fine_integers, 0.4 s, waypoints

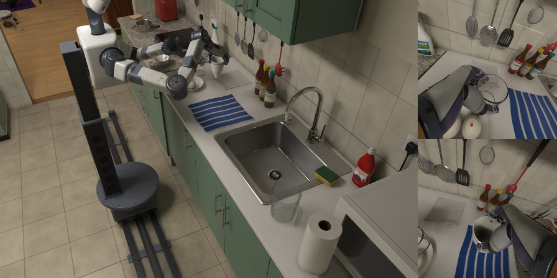R 630 -219 1200, 8 29 -95, 96 -26 0, 69, tips 15 7 125, 21 93 128, 4 89 125, -12 88 122, -27 89 109. L 605 -1 1078, 27 -74 -62, -94 -34 -1, 69, tips 14 -3 125, 21 -87 126, 4 -87 125, -13 -82 121, -27 -88 110. Base. Camera -122 -1794 2106, 30 70 -65, 91 -42 -2
63002,-21872,120006,-23282,-17783,-3614,6863,1488,724,12477,2112,9290,12752,392,8884,12549,-1232,8803,12161,-2720,8949,10898,60493,-102,107755,20028,-14081,9840,6895,1442,-325,12469,2059,-8748,12561,380,-8693,12548,-1263,-8186,12147,-2742,-8790,10963,0,0,0

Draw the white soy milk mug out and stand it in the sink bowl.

62942,-22070,120062,-23270,-17774,-3636,5347,1504,3157,12269,1996,8482,12837,469,7305,12328,-1235,8853,12164,-2725,8952,10897,60442,-251,107852,20040,-14096,9841,5415,1547,-3530,12174,2099,-6960,12448,413,-7612,12433,-1262,-7765,12162,-2752,-8898,10960,-84,-11921,8
